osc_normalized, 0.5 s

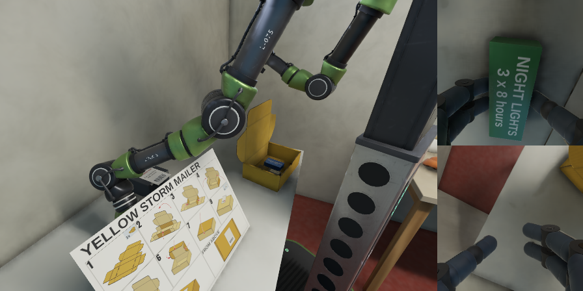R 576 -161 302, 0 0 -100, -87 50 0, 28, tips 0 -23 145, 12 22 147, -12 22 147. L 276 619 24, 0 17 -99, -93 -37 -7, 36, tips 0 27 145, 12 -26 146, -12 -27 147. Base. Camera -195 663 582, 68 -55 -48, -63 -78 0

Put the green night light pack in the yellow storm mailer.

[0.000, 0.000, 0.000, 0.000, 0.000, 0.000, 0.55, 0.000, 0.000, 0.000, 0.000, 0.000, 0.000, 0.000, 0.000, 0.000, 0.008, -0.022, 0.377, 0.011, -0.005, -0.014, 0.66, 0.000, 0.000, 0.000, 0.000, 0.000, 0.000, 0.000, 0.000, 0.000, 0.000, 0.000, 0.000]
